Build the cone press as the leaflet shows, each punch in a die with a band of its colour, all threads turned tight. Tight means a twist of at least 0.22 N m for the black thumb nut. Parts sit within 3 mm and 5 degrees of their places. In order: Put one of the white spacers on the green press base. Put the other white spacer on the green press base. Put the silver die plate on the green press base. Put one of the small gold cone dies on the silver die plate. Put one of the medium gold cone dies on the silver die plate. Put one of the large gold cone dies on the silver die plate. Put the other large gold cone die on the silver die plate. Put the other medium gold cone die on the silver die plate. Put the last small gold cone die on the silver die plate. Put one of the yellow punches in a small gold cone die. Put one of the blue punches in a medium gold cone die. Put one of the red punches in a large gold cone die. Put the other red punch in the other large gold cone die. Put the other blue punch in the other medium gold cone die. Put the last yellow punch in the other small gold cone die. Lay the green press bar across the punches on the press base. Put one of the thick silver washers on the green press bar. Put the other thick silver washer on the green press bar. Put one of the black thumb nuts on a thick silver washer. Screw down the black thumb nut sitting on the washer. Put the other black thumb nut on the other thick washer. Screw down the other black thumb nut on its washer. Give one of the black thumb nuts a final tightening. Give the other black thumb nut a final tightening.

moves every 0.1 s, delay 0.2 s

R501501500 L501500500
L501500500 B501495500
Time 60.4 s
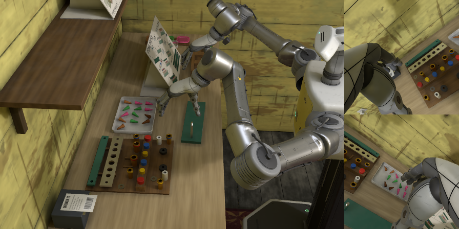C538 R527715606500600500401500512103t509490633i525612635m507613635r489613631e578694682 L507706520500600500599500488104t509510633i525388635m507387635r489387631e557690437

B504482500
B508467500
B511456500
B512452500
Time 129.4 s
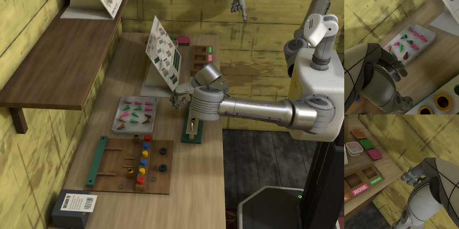C538 R585715738500600500469500595103t509490633i525612635m507613635r489613631e680676713 L510769611499600503597501475041t514479634i526421635m507421635r489456567e529698515

L456500469500504500500e505497474
L456500469500505500500
L456501470500505501500
L456502470500505501500
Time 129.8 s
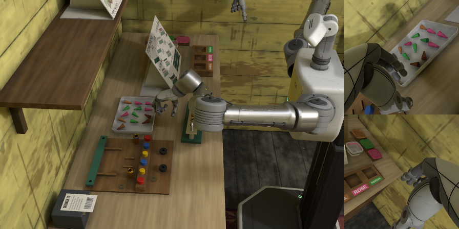C538 R585715738500600500469500595103t509490633i525612635m507613635r489613631e680676713 L491769598500600502594500467042t514479634i526420635m507420635r489456571e531698502

L457504470499506501500
L459508472499506500500e501502495
L463511475500505501500e500504498
L475514483500503501500
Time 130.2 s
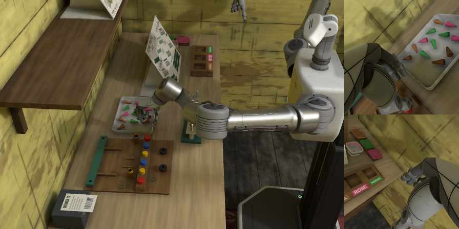C538 R585715738500600500469500595103t509490633i525612635m507613635r489613631e681676713 L472770585500600501591500459042t514479634i526420635m507420635r489456571e533700495

L488516490
L497511496500501501500
hold
hold
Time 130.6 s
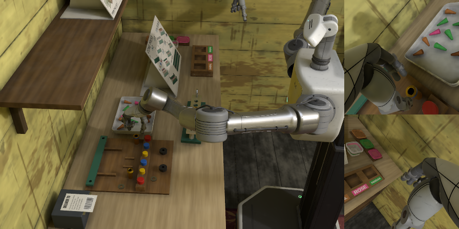C538 R585715738500600500469500595103t509490633i525612635m507613635r489613631e681676713 L460776578501600500589499455042t514479634i526420635m507420635r489456571e532703495

hold
hold
L501507499t501497500i500503500m500503500
L501513500t501495500i500505500m500505500
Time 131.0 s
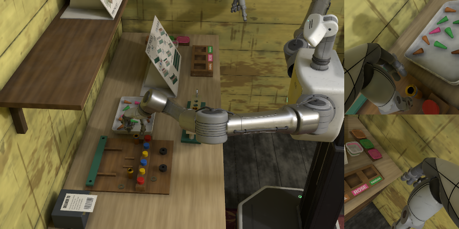C538 R585715738500600500469500595103t509490633i525612635m507613635r489613631e681676713 L460776577500600500589500454042t514479634i526420635m507420635r489456571e532704494

L501516500
L501515499t501496500i500505500m500505500
L501511499t501497500i500505500m500505500
L501507499t501497500i500505500m500505500
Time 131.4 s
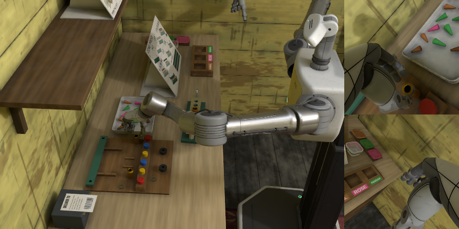C538 R585715738500600500469500595103t509490633i525612635m507613635r489613631e681676713 L460781578500600500589500454033t514474634i526425635m507425635r489456571e532708495

Lt501497500i500505500m500505500
Lt501497500i500505500m500505500
Lt501496500i500505500m500505500
L501501499t500499500i499505500m500501500
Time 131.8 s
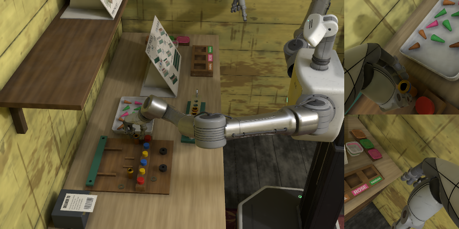C538 R585715738500600500469500595103t509490633i525612635m507613635r489613631e681676713 L460784578500600500589500454024t515471634i526431635m507431635r489456571e532709495

Li499501500m500501500
Lt500494498i499502499m500503498r500500499
L501500499t501488497i499504498m499506497r500500497
L501498499t501489498m499505498
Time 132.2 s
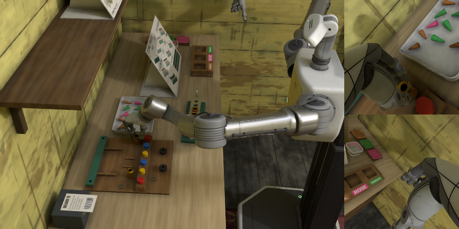C538 R585715738500600500469500595103t509490633i525612635m507613635r489613631e681676713 L460784578500600500589500454022t515471634i526434636m507433636r489456571e532709495

L501489499t501490498r500500497
L501477499t500491498r500500497
L503463500500499500500t500490497m500505498r500500497e503473501
L506454503t500489497i499506498m500506498r500500497e504468502
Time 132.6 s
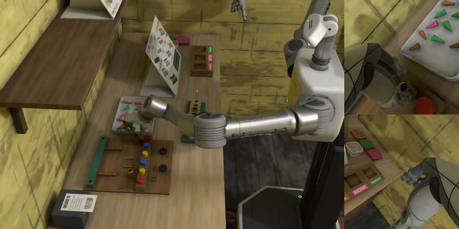C538 R585715738500600500469500595103t509490633i525612635m507613635r489613631e681676713 L460782578500600500589500454020t515469634i525434635m506433635r489456568e532708495

L517455511500497500500t500488497r500499497e504469505
L529464521500496499500t500487496i499507498m500507497r500499497e503475508
L538475528500495500500t500487496r500499497e501480513
L542484532500495500500t500487496r500499497e500483516
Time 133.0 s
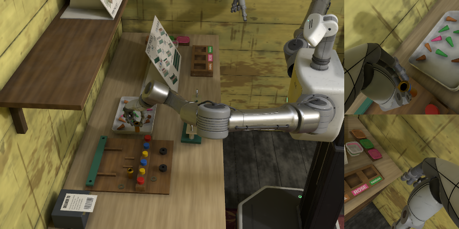C538 R585715738500600500469500595103t509490633i525612635m507613635r489613631e681676713 L463765580500600500590500456019t515469634i525434635m506434635r489456565e534697494

L545492533500495499500t500487497
L545495533500495499500t500487497r500499498
L545497533499496500500t500487497m500506498
L545497533500496500500t500487497
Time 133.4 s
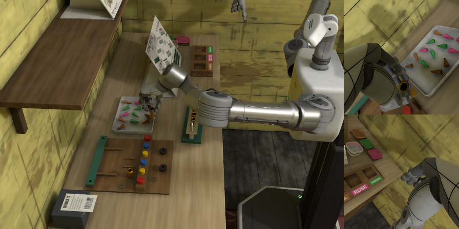C538 R585715738500600500469500595103t509490633i525612635m507613635r489613631e680676713 L482757595500600500593500464019t515469634i526434635m506434635r489454561e533689502

L545497533500496499500t500487496r500499500e499490533
L545497533500496499500t499487496e500489537
L545497533500496500500t499487496e502488540
L545498533500495500500t499487496
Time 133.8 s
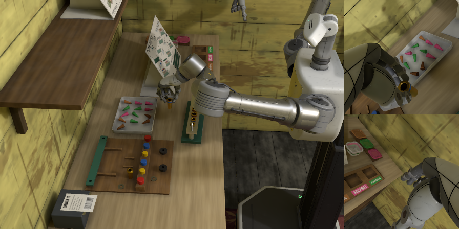C538 R585715738500600500469500595103t509490633i525612635m507613635r489613631e680676713 L498756608500600500595500469019t515469634i526434635m507434635r489454560e533687512

L545501533500495500500t499487497
L543505532500495500500t499487497m500507497
L533518524500496499500t499487497
L521530515500497499500t499487496
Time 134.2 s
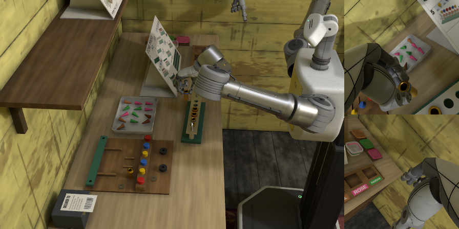C538 R585715738500600500469500595103t509490633i525612635m507613635r489613631e680676713 L517755623499600500597501476019t515469634i526434635m507434635r489453560e533683529

L510532506500498500500t499487496e499516519
L504525501500498500500t499487496
L502513499t499487496
Lt499487496
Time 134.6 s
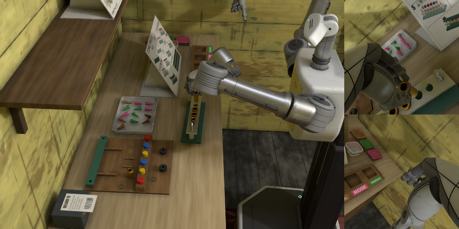C538 R585715738500600500469500595103t509490633i525612635m507613635r489613631e680676713 L527765631500600500598500481019t515469634i526434635m507434635r489453560e533689541

Lt499487496
Lt498487496
L500501499t498487497
L500504499500500502500t498487497
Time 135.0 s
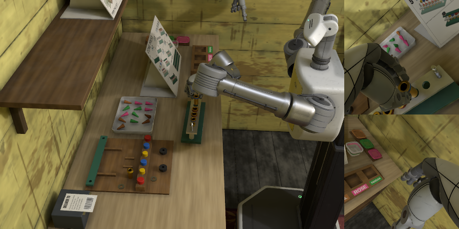C538 R585715738500600500469500595103t509490633i525612635m507613635r489613631e680676713 L527768631500600500598500482019t515469634i526434635m507434635r489453560e533691542

L500507499500500503500t498487497
L501507498t498487496
L501508498t498487496
L501511499t498487496
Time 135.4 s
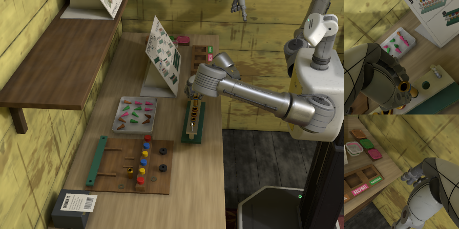C538 R585715738500600500469500595103t509490633i525612635m507613635r489613631e680676713 L527770631498600500598502482019t515469634i526434635m507434635r489453560e533692543

L501514499t498487496
L501514499t498487496
L500512499t498487496
L501508499t498487497
